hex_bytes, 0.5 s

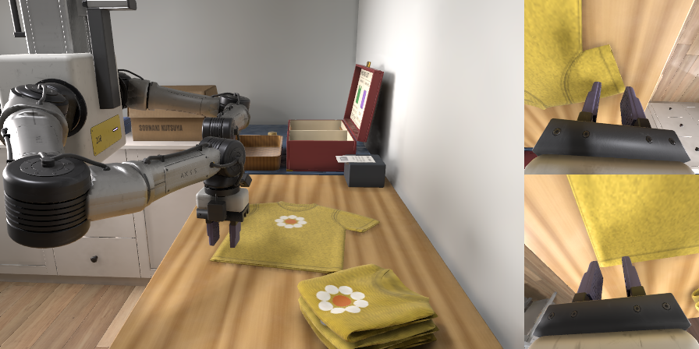R -83 380 759, 0 100 0, 97 0 -22, 33. L -110 381 1000, 0 100 0, -98 0 21, 33. Base. Camera 427, 0 31 95, 100 1 0

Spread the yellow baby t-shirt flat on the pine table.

8187E98387FF7FE7F3A5D7FE805828800800800A58800800800
